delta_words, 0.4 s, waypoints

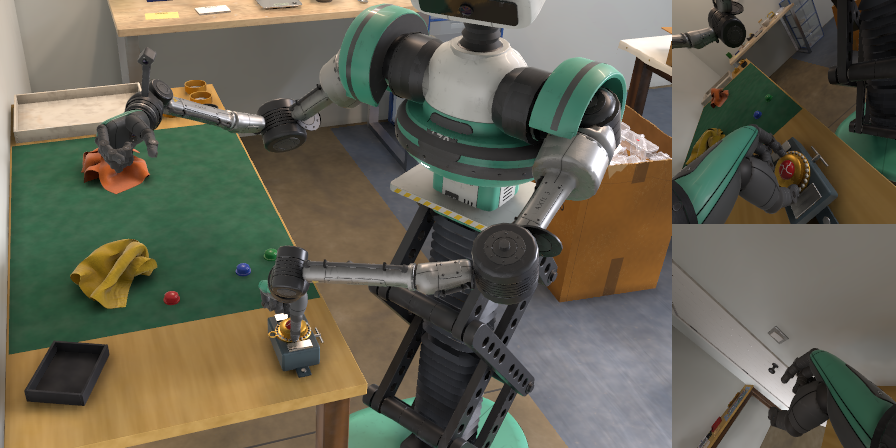R -312 602 1164, 52 10 -85, -85 -6 -53, 24, tips 15 20 124, 15 74 125, 6 44 75, -10 40 66, -21 39 59. L -57 922 1133, 1 100 1, 18 1 -98, 26, tips 14 -19 124, 15 -76 125, 6 -44 69, -9 -40 61, -20 -39 55. Base. Camera 983, 1 53 85, 100 -2 0

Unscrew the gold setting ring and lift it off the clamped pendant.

R right 0 close 1t500501500i499500500m500500500r500500500l500500500 L right 1 up 1 ccw 46 tipright 1 close 15t502486498i501515498m500500496r499500496l500500497 B500500500
